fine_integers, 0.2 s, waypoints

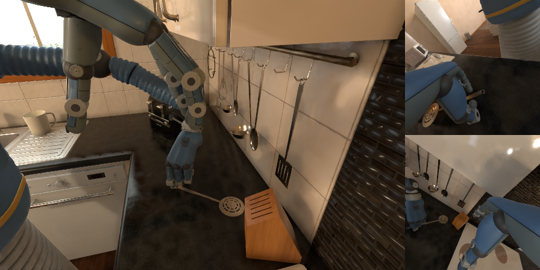R 650 -239 480, 0 0 -100, 100 0 0, 154, tips 26 -17 196, 37 167 199, 7 168 200, -22 168 194. L 735 99 23, 0 0 -100, 52 85 0, 15, tips 29 -46 176, 31 -104 178, 11 -70 120, -18 -65 107. Camera 693 -569 611, 18 86 -48, 97 -22 -2
64954,-23866,48041,-22211,-22205,-5,15360,2631,-1732,19637,3711,16703,19851,696,16785,19960,-2207,16842,19371,73548,9915,2304,-8461,-30250,-27,1512,2930,-4604,17617,3134,-10434,17806,1084,-6979,11955,-1837,-6452,10670

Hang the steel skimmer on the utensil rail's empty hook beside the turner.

65044,-23965,47980,-22221,-22215,-15,15360,2630,-1732,19637,3711,16702,19851,695,16783,19960,-2208,16841,19372,74003,8033,2413,-8437,-30273,-4,1544,2920,-4614,17615,3087,-10489,17841,1053,-6987,11985,-1836,-6453,10635
